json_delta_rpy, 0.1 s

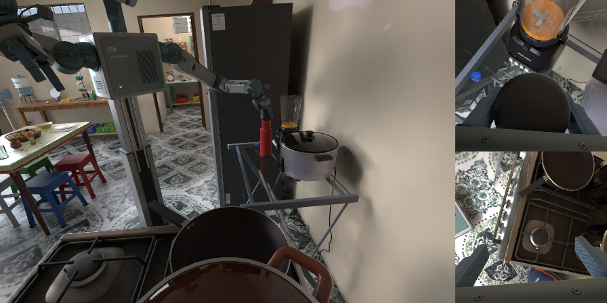R 439 -383 1381, 40 17 -90, 86 -41 30, 110. L 457 628 1055, 13 48 -87, 97 -26 0, 73. Camera 1173 -497 1422, -63 65 -42, 74 67 -6

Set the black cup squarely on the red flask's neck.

{"left": {"position": {"x": -0.3, "y": -0.5, "z": -5.2}, "grip": 0.57}}
